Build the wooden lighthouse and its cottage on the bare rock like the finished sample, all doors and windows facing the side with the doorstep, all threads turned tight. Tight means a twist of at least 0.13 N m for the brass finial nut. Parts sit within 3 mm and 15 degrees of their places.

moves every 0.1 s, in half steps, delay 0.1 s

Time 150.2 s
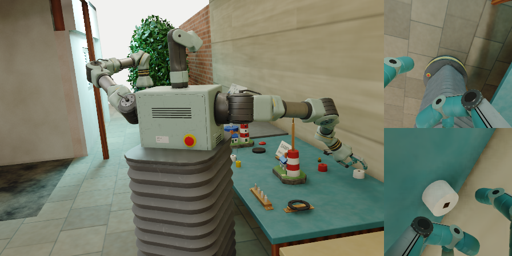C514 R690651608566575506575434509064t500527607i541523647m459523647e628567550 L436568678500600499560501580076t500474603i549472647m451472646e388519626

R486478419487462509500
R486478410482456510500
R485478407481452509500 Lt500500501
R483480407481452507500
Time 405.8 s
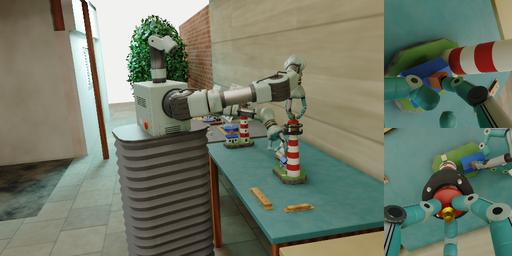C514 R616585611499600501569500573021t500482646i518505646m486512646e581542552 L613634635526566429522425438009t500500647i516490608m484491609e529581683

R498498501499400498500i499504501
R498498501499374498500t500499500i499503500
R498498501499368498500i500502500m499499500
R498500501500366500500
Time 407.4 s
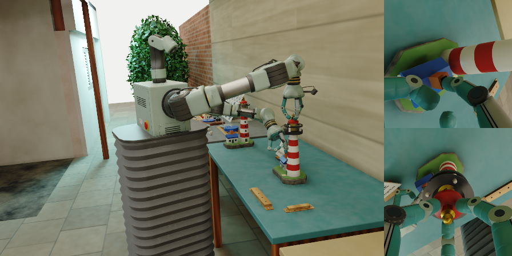C514 R616585611501600500428501430023t500481646i517510646m483510647e578529552 L613634636526566429522425438009t500500647i516490608m484491609e529581683

R500498500500364500500
R498498501500364500500
R498500501498366501500
R498498501498366501500
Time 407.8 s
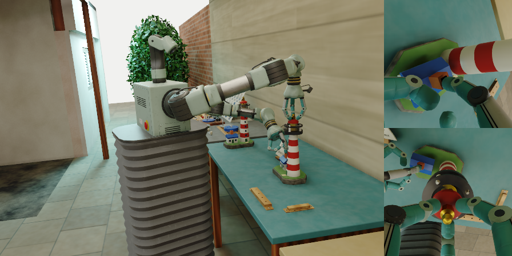C514 R616585611501600500512500401023t500481646i517510646m483510647e577527552 L613634636526566429522425438009t500500647i516490608m484491609e529581683

R500498500500382500500
R500498500500424500500
hold
R498498501500490500500
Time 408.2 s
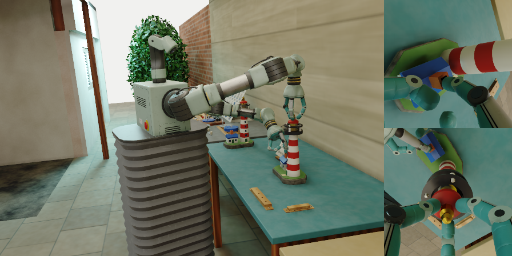C514 R616585611500600500553500415023t500481646i517510646m483510647e577526552 L613634636526566429522425438009t500500647i516490608m484491609e529581683

hold
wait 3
R497500503
hold
hold
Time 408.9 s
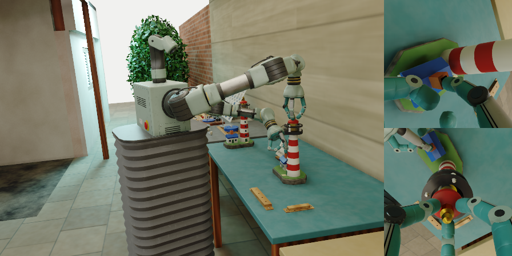C514 R616585611500600500553500415023t500481646i517510646m483510647e577526552 L613634636526566429522425438009t500500647i516490608m484491609e529581683

R498498501
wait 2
Rt500504500i496498500m505497500
hold
Rt500504500i496498500
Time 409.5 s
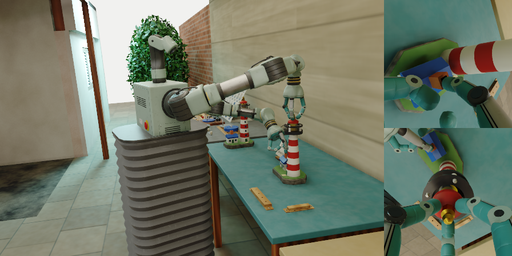C514 R616585612500600500553500415018t500483646i515509646m485508647e577526552 L613634636526566429522425438009t500500647i516490608m484491609e529581683

Rt500504500i496497500
Rt500502500i496498500m500500499
Rt500501500i500499500m502499499
Rt500508496i490494494m512493494
Rt500515492i482490488m521488488
R498498501500510500500t500516491i481489487m521488487
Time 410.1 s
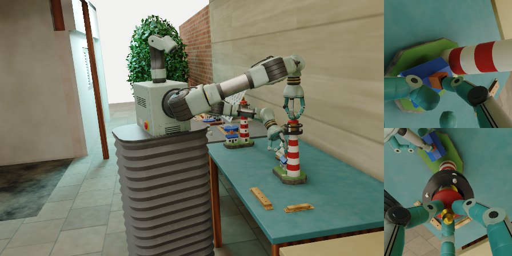C514 R616585611500600500553500415011t500486646i512507646m488507646e577526552 L613634636526566429522425438009t500500647i516490608m484491609e529581683

R498498501500528500500
R499498503500542500500t500514492
R500498500500550500500m519489488
R500498500500552500500
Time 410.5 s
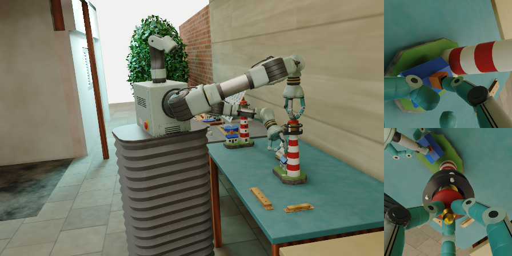C514 R616585612500600500535500406011t500486646i513505646m489508646e577526552 L613634636526566429522425438009t500500647i516490608m484491609e529581683

R500498500500554500500
R498498501500554500500i479493488m517486488
R498498501500552500500
R498498501500552500500t500514493i478496488m515483488 Lt499491495
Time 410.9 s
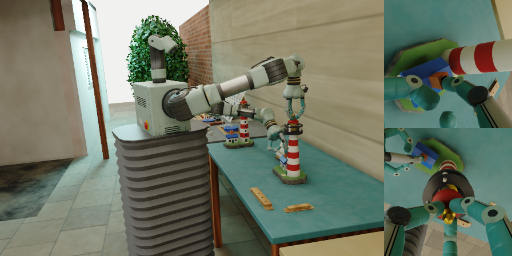C514 R616585612500600500503500400011t500487645i513503646m491510646e577527552 L613634636526566429522425438009t500500647i516490608m484491609e529581683

R498498501500552500500t500516492i475496486m517481486
R498498501500544500500t500518490i472496484m518479484
Rt500520488i470495481m520476481
Ri469496481m519475481 Lt499491495
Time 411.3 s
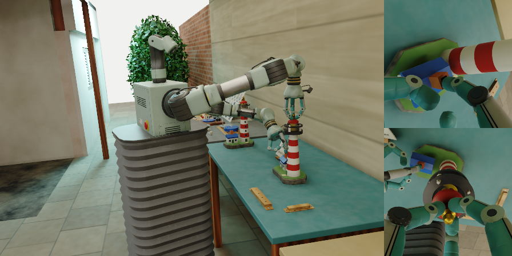C514 R616585612500600500477499403011t500487645i513501645m492511645e578527552 L613634636526566429522425438009t500500647i516490608m484491609e529581683

Ri469498481m518474481 Lt499491495
Rm518473481 Lt499491495
Lt499491495
Rt500510495i483498492m511486492 Lt499491495
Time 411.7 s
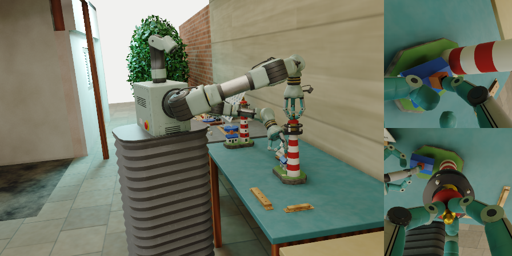C514 R616585612500600500477499403011t500487645i513501645m492511645e578527552 L613634636526566429522425438009t500500647i516490608m484491609e529581683

Rt500501500i500499500m501500500 Lt499491495
Rt500499500i501501500m499501500 Lt499491495
Rt500497500i502502500m497501500 Lt499491495
Rt500497499i502503499m496501499 Lt499491495
Rm497501500 Lt499491495
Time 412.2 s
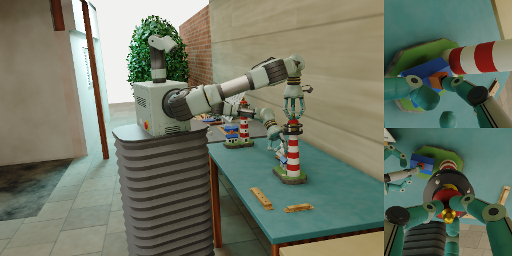C514 R616585612500600500477500403018t500484646i517503645m489513645e578527552 L613634636526566429522425438009t500500647i516490608m484491609e529581683

Rt500498500 Lt499491495
Ri501502500m498500500 Lt499491495
Rt500498501i500504501m496498501 Lt499491495
Ri500505501m496497501 Lt499491495
Rt500498501i500504501m496497501 Lt499491495
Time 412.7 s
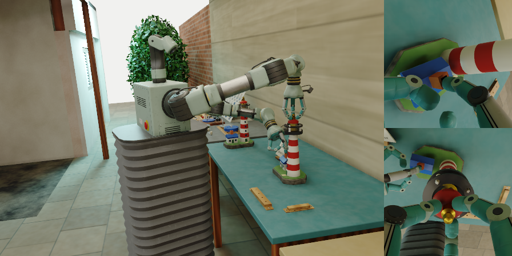C514 R616585612500600500477500403021t500482646i517506645m486512646e578527552 L613634636526566429522425438009t500500647i516490608m484491609e529581683

Ri500503501 Lt499491495
Lt499491495
Lt499491495
R500494500t500492500i507504500m492504500 Lt499491495
R499484498502500499500t500483500i514508500m485508500 Lt499491495
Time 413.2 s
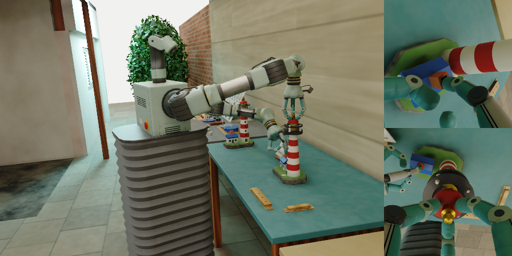C514 R616585612500600500477500403026t500479647i518510647m482511647e578527552 L613634636526566429522425438009t500500647i516490608m484491609e529581683

R499480498t500476500i521512500m479512500
Rt500474500i524514500m477514500
Rt500476500i522513500m478513500
hold
